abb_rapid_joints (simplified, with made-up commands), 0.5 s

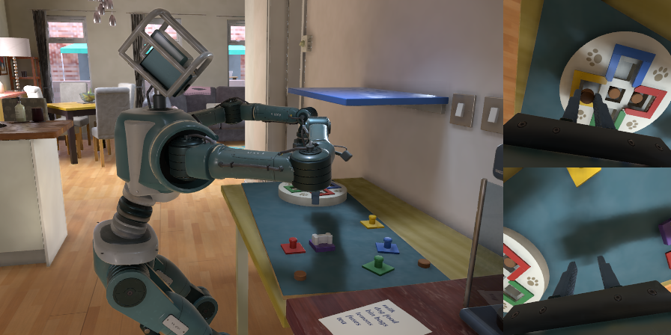R joints 91 51 -81 110 -87 98 -91, 430 -212 80, 1 0 -100, -49 -87 -1, 39. L joints 100 12 -97 67 -79 89 -130, 545 46 77, 0 1 -100, -8 -100 -1, 24. Torso joints 320. Base. Camera -191 -1193 459, 38 89 -24, 92 -39 0
T_ROB_R: MoveAbsJ [90.9,50.9,-81.3,110.0,-86.6,98.3,-91.1], v10, fine, tool0;
T_ROB_R: g_MoveTo 38.6;
T_ROB_L: MoveAbsJ [99.9,12.4,-97.2,67.1,-79.3,89.5,-130.5], v10, fine, tool0;
T_ROB_L: g_MoveTo 23.9;
Set_torso [319.9];
Set_base [0.0,0.0,0.0];

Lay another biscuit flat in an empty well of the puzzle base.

T_ROB_R: MoveAbsJ [89.8,74.7,-78.4,124.1,-83.9,99.4,-82.5], v300, fine, tool0;
T_ROB_L: MoveAbsJ [99.4,11.0,-97.2,66.1,-79.5,89.0,-130.1], v30, fine, tool0;
T_ROB_L: g_MoveTo 20.2;
Set_base [-0.1,0.1,0.0];
